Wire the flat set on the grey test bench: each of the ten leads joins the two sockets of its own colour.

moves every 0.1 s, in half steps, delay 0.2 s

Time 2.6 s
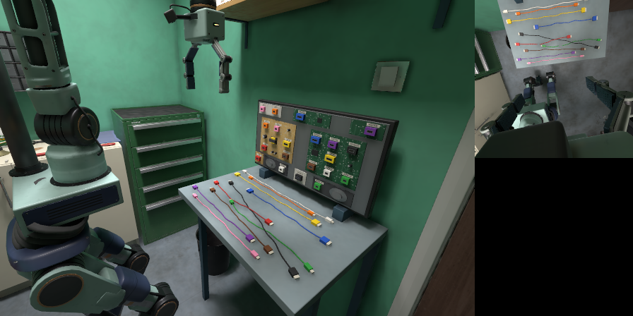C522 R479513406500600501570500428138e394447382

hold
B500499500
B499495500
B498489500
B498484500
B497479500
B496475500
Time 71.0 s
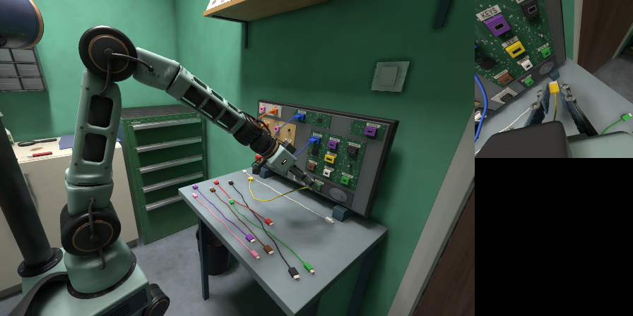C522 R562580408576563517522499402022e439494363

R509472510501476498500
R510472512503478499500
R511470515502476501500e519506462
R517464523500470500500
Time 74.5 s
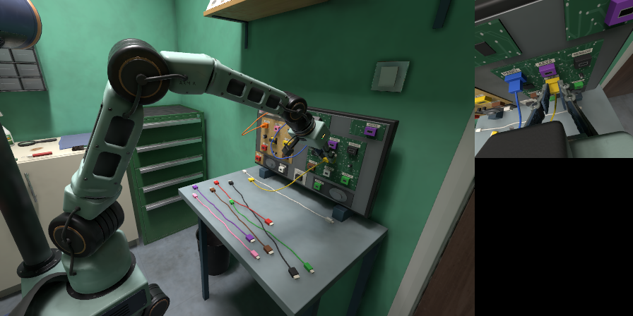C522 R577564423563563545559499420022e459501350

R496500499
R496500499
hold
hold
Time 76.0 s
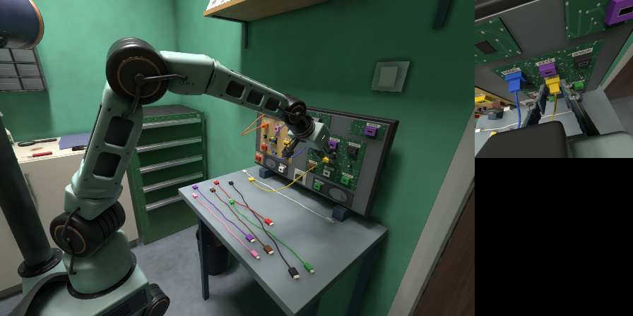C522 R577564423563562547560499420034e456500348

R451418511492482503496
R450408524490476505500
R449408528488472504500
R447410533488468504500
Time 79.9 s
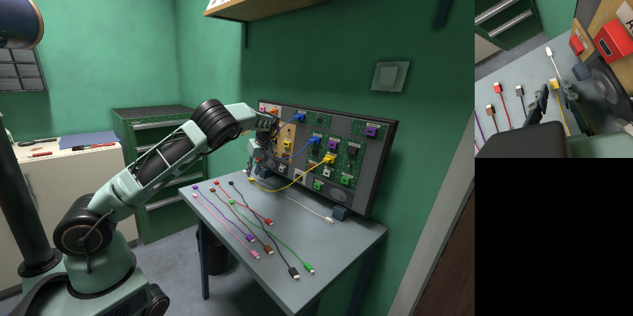C522 R520608481486591538592498538030e488531379

R500524500
R500522500
R499516502
hold
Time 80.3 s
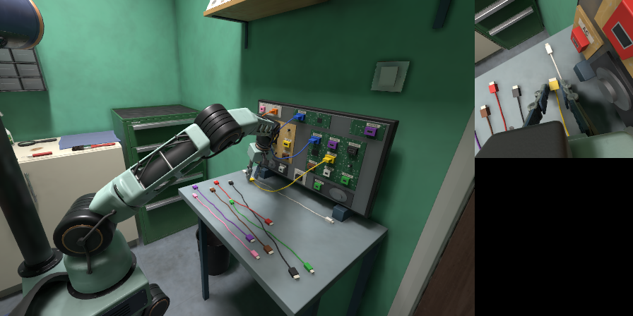C522 R520614481484591537592500540030e489533380

R500504500
R500504500499500502470
hold
hold
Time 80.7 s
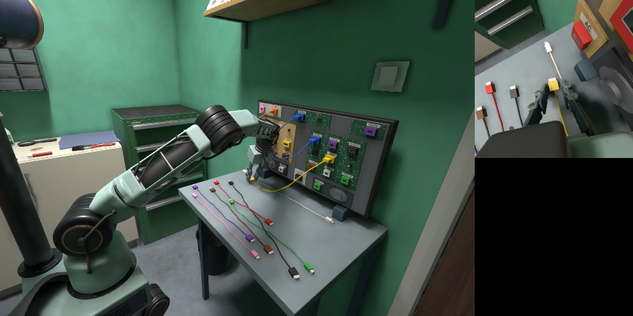C522 R520615481485591538592499540030e489533380

hold
hold
hold
hold
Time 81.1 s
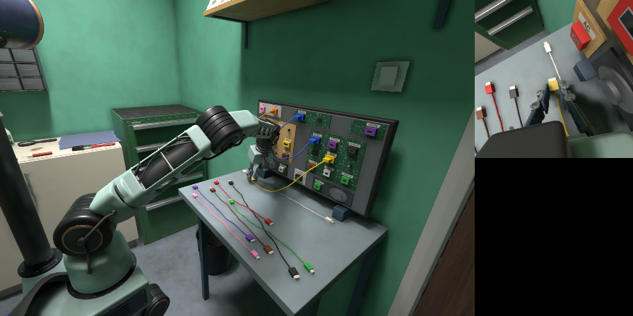C522 R521615481484591538592499539022e490533380

hold
R502476488
R507448477
R512420468
R512412462
R516404459
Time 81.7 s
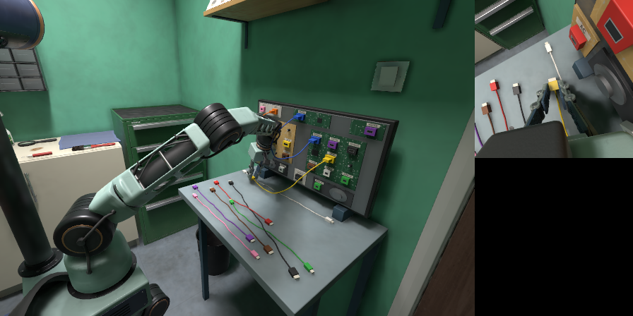C522 R521607478484591538592500540022e488529377

R515404461
R514408463
R513410464500502500500
R511426472500514500500
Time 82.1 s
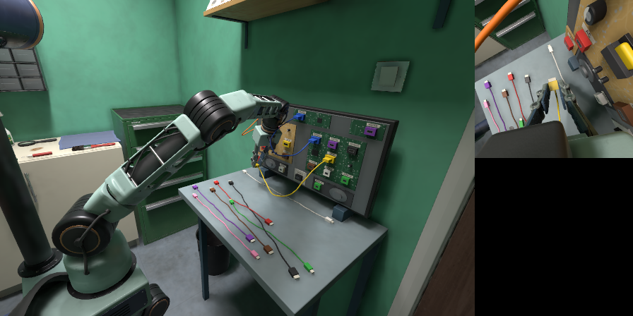C522 R525587469484591538592500539022e484522371

R504446482500528500500
R502458488500534500500e471464476
R504460489501536498500e470466478
R504464491501536498500
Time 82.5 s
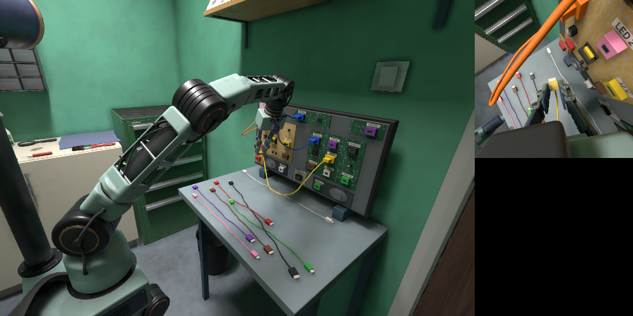C522 R526572464490591540597500526022e478515367

R504466491502536501500
R504468491502536501500
R504468491500536500500
R503468493501536498500
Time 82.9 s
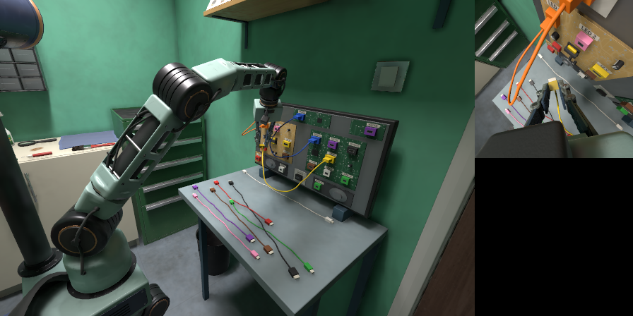C522 R527563461503591542600499495022e470508364

R505470493501536498500
R507470492500534500500
R507470492500534500500
R509470493500536500500
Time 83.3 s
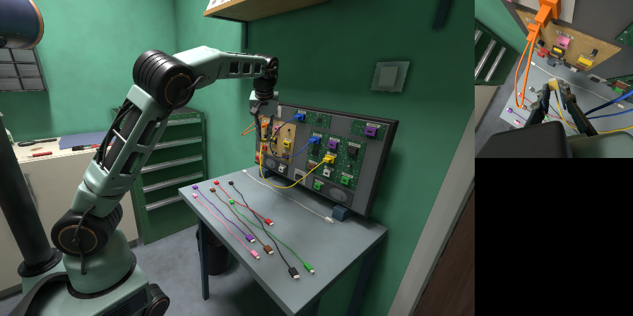C522 R528557460513590541596499472022e463504364

R511470493500536500500
R517474494500536500500
R521476495503536499500
R527480497501536498500
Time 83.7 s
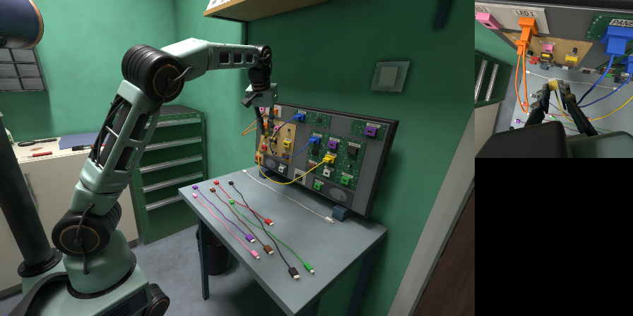C522 R530550458523590536585499447022e458502367

R532488499500536500500
R537510503500532500500
R538530506500528500500
R531556509501516498500
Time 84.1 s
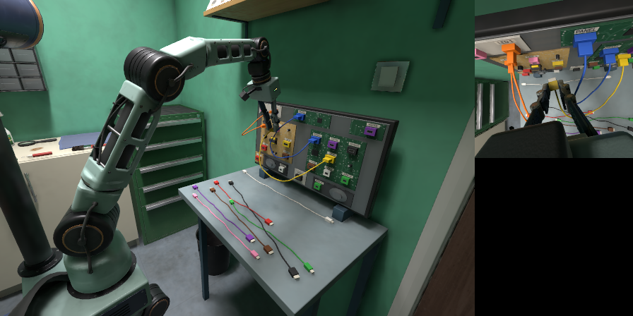C522 R538548458533590528565500424022e460504372

R521572512501504498500
R514568509
R511548506
R506524502
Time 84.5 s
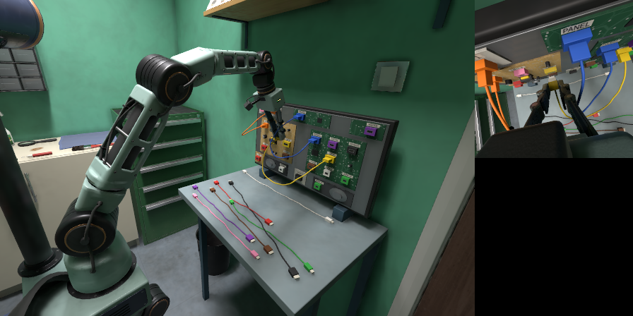C522 R543560460536590526560499420022e462506375

hold
hold
hold
hold
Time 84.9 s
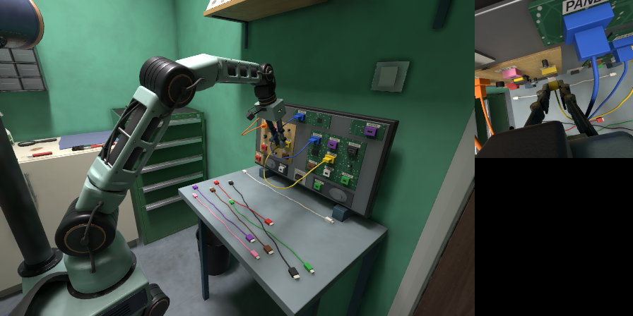C522 R544564460536590526560500420022e463506375

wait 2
R505500504502500501500
R510500508504500501500
R512502509
R512502509502500501500
R513500511
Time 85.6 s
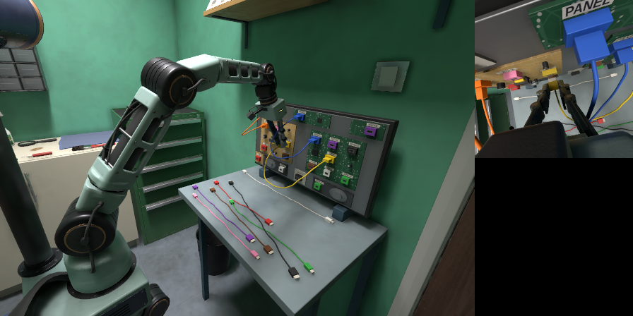C522 R545564461535590527560501420022e465508375

R514500509
hold
R512500509
hold
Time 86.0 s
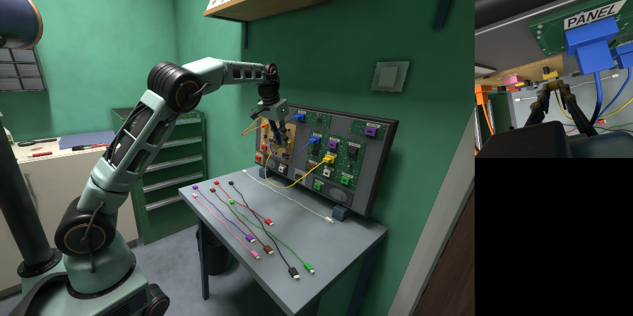C522 R546564462534590527559502420022e467510377

hold
R503498503
R496496499
R495496496
R499498497
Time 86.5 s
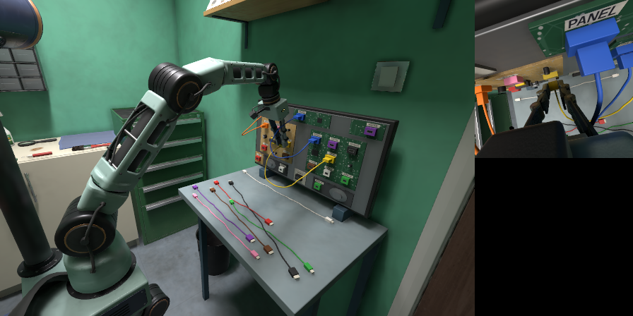C522 R546564462534590527559502420022e465508376

R505500504
R508500507
R514500509
R518500513
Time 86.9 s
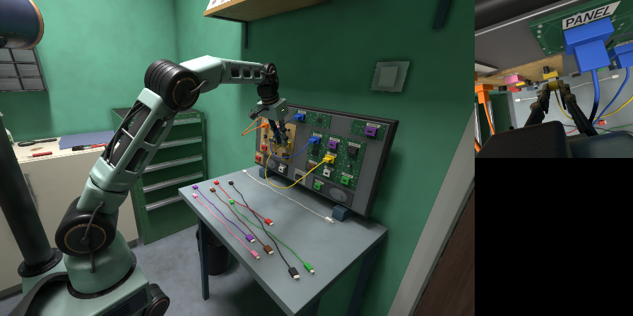C522 R546564462535590528560502420022e466509377

R522500517e520516510
R525502518
R523502517
R517502511
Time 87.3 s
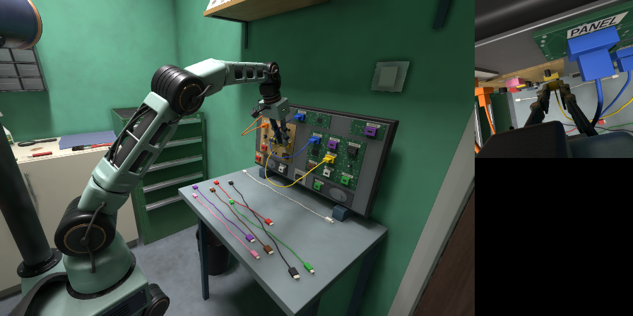C522 R548564464533591526560502420022e469512379

R511502506
R506502502
R500502500
R495502496
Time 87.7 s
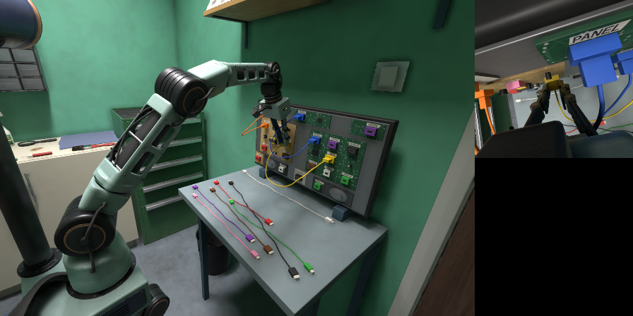C522 R548564464533590527560502420022e469511378

R495500496
R495500496
hold
hold
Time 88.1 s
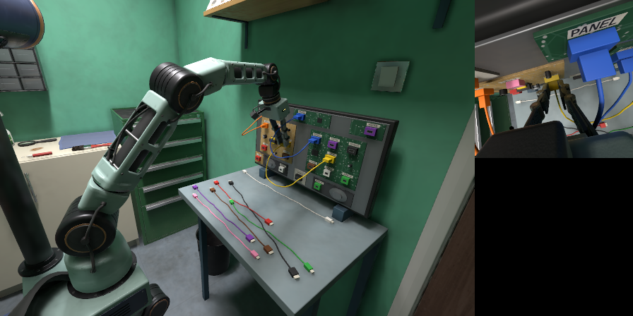C522 R548564464536589528560501420022e467509377

R498500499499500502512
R500500500
hold
hold
hold
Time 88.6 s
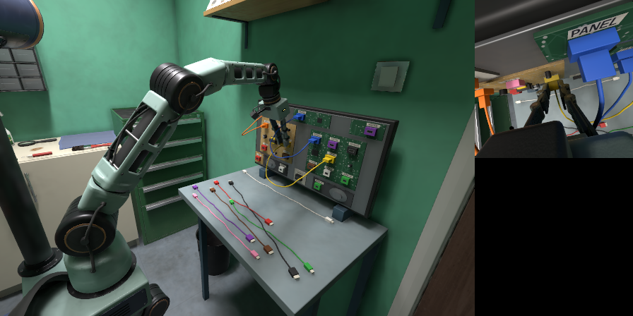C522 R548564464535589528560501420022e467510377

hold
hold
hold
hold
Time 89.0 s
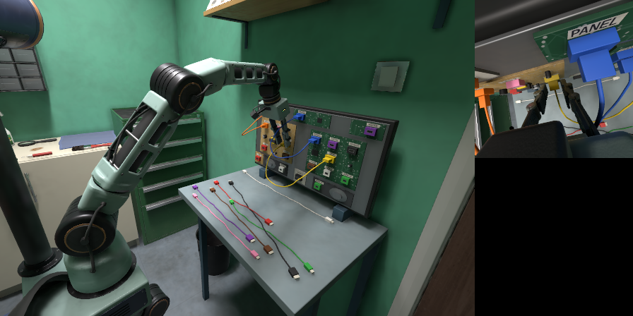C522 R548564464535589528560502420034e467510377

R500496500
R493470495
R486444491
R478432479501502498500
R475442469501504498500
R478472468500516494500
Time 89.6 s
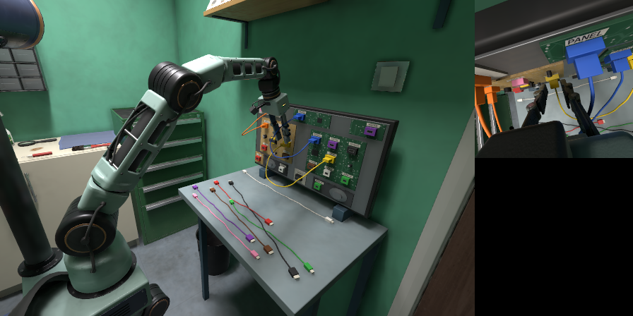C522 R546555462535589528560502420034e464507376

R483508477500528489500
R488526487499534487500
R492526486499536487500
R496524488498536489500
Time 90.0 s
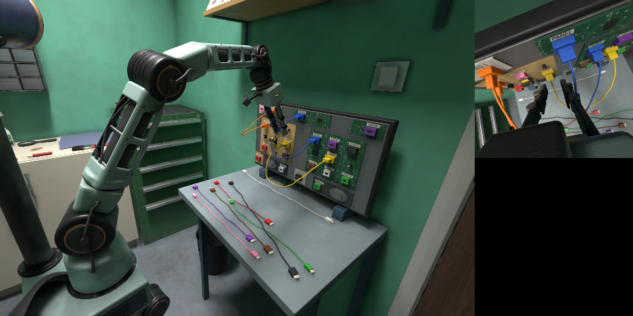C522 R541553456546586521544498410034e455501373

R498522489498536489500
R502522490499536487500
R501522492499536487500
R503522493500536487500
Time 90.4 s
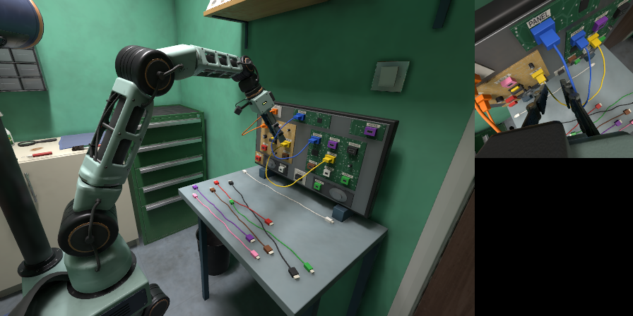C522 R540557454556582508521495402034e451501377

R503522493499536487489
R504522491499536487500
R505522493499534487500
R505522493500534487500e515526540
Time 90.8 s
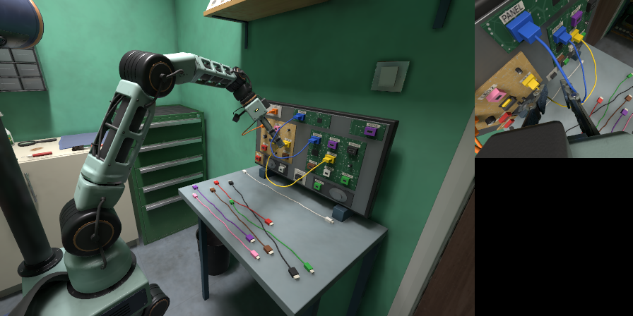C522 R541562452564576491493494400030e451504385

R503524493500536487500e518530543
R504524491498536489500
R504522491498536489500
R504524491499536487500
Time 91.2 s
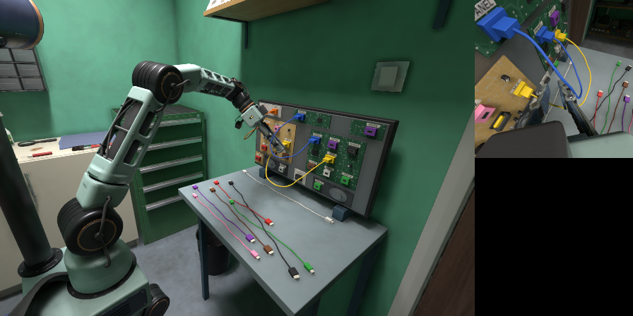C522 R542567450566570473467496406023e454510394

R504526491499536487500
R506530489498536489500
R510534485500532489500
R528548472501520492500
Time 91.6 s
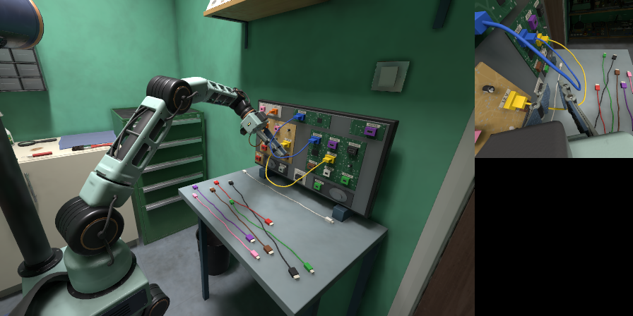C522 R543572448562564455442499419023e457520405

R549558454500508496500
R562566442
R562566442
R562566442
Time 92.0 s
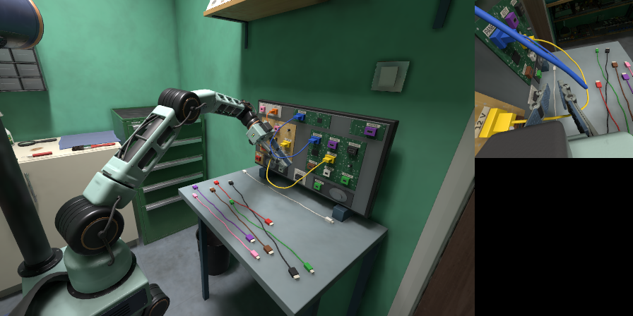C522 R550583440559561447432502427023e462524406

R564566443e541516481
R562564444
R558558449
R545546461
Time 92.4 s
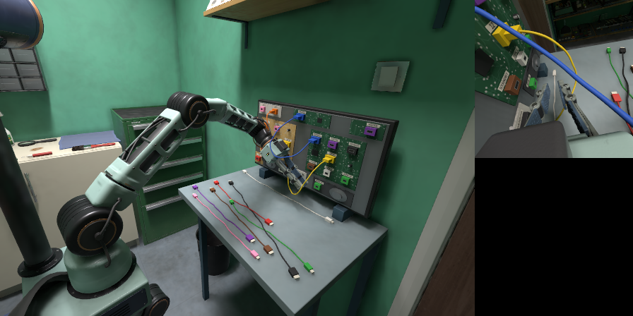C522 R564598428559561447432502427023e470527402

R533538470
R516528480499502502500
R505516491
hold
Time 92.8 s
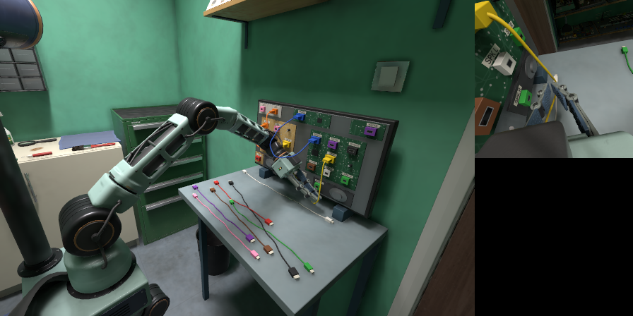C522 R573605420560561447432503426020e474529400

hold
hold
hold
hold
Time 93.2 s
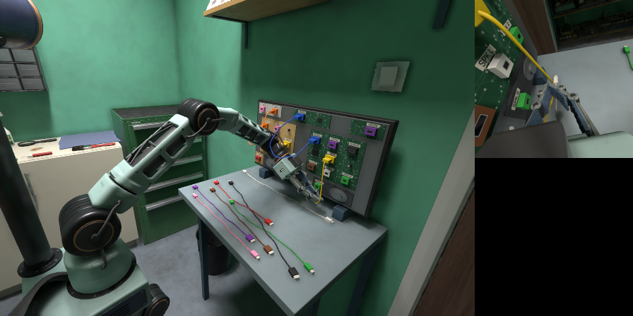C522 R573605420559561448432503427020e474529400

hold
hold
R508524486497500503500
R515536476496500505500
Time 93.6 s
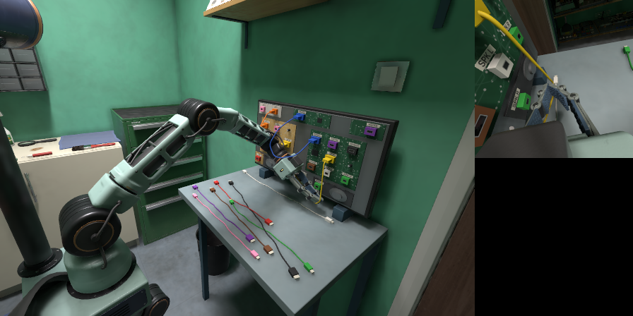C522 R573605420559561448432503427020e474529400

R521546467496502505507
R527556463493502506500
R528560459
R527562457492504505490
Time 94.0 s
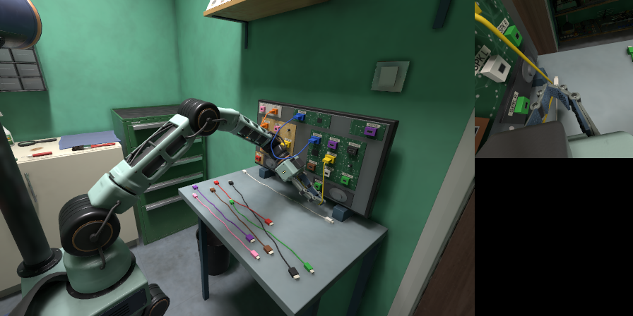C522 R576607418560562449434503425022e476530399

R522558464
R519554467492504505490
R514544473492504503490
R507534481493504502490
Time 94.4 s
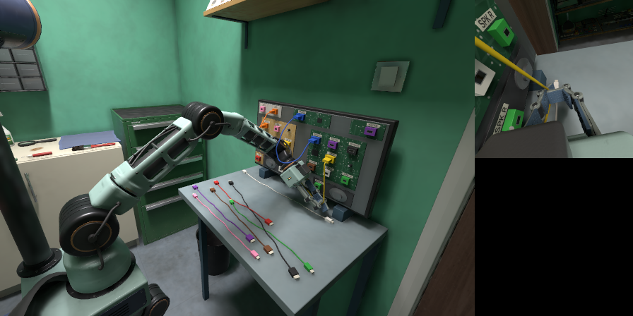C522 R580612414559563449433502425016e479532398

R506534483490504503490
R506534483490502503490
hold
R505534481
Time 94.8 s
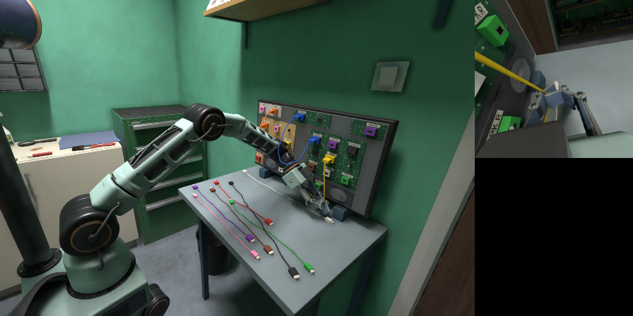C522 R581613413559563449433502425017e479532397

hold
hold
hold
hold
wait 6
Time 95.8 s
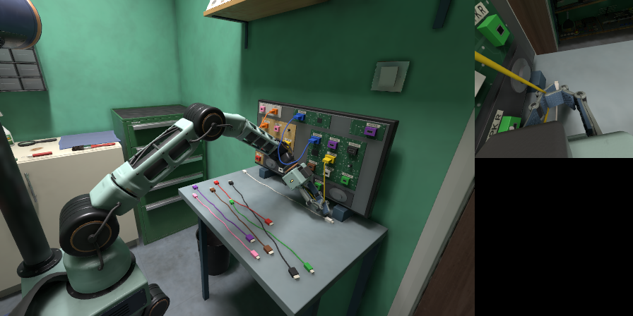C522 R581613413559563450434503425017e479532397

hold
hold
hold
hold
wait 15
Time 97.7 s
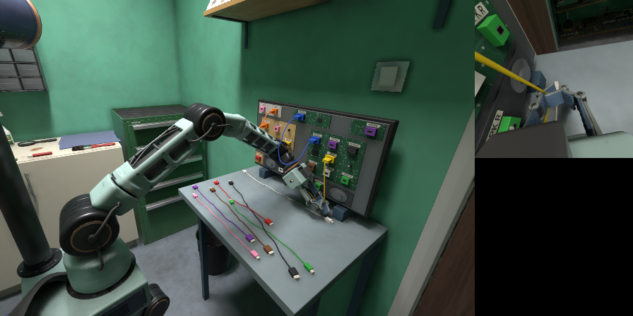C522 R581613413559563450434503425017e479532397

hold
hold
hold
hold
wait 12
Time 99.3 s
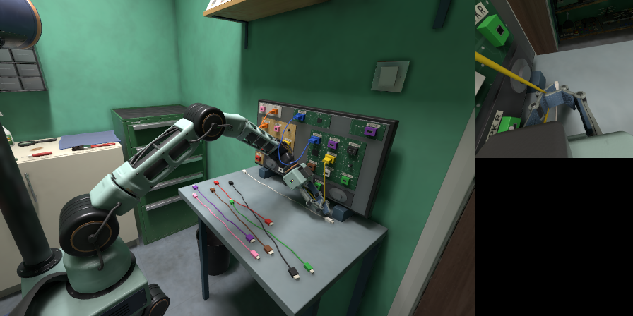C522 R581613413559563450434503425017e479532397

hold
hold
R504534482490504503510
R504534482490504503508
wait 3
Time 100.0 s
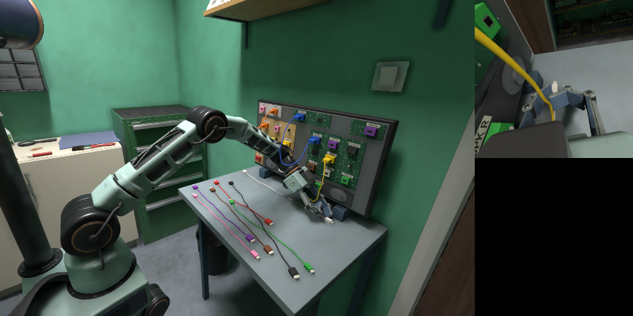C522 R582616411558562447433500426035e480535398

hold
R494500504
R487492512
R483484517
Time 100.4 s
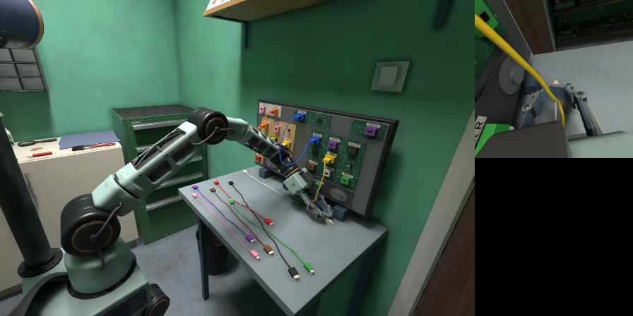C522 R581616411558562446432499426037e480535399

R480478520
R480480518
R486486514
R493492508
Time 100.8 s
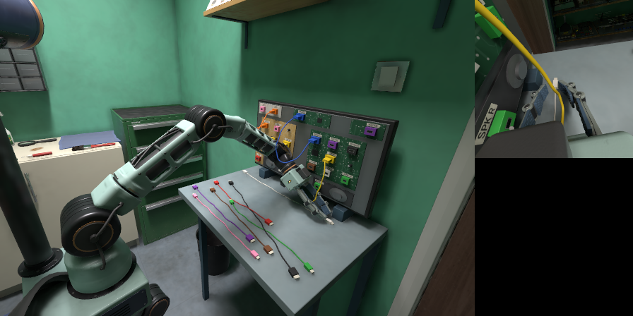C522 R578613414558562446432499426045e477532400

hold
hold
hold
hold
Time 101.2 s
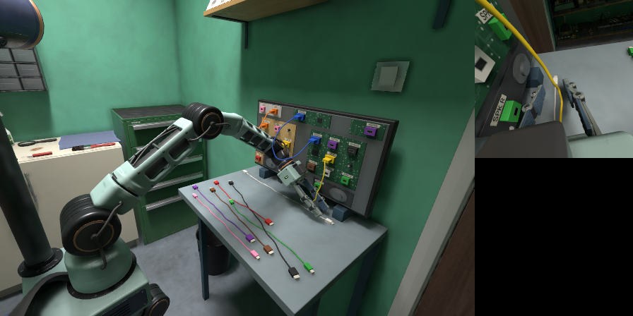C522 R576611416557562446432499426046e477532400

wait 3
R496496505
R490490509
R483482517e494490498
R474474522
R470466527
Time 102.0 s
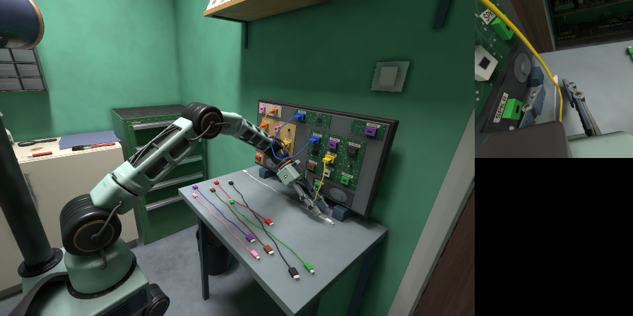C522 R575610417558562446432499426047e476531400

R464462533500500500494
R463460535
R461458535500500500490
R465462532
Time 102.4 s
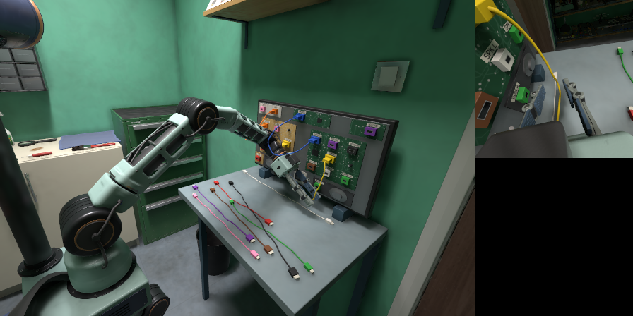C522 R568602423558562446433499426041e471527401

R470468529
R476474523
R484482515
R493492508
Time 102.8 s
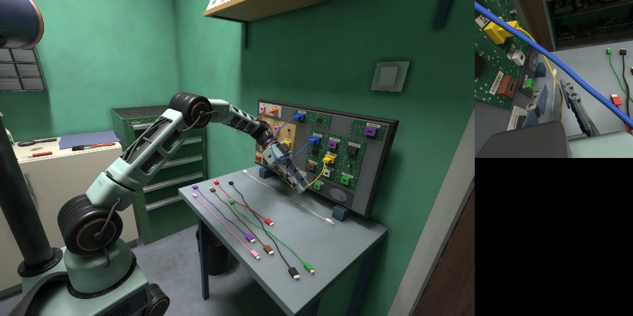C522 R560594430558562447433499426034e467525403

hold
hold
hold
hold
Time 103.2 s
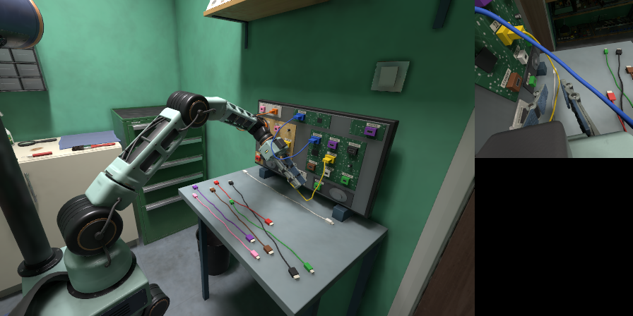C522 R559593432558562447433499426034e467525403

hold
hold
hold
hold
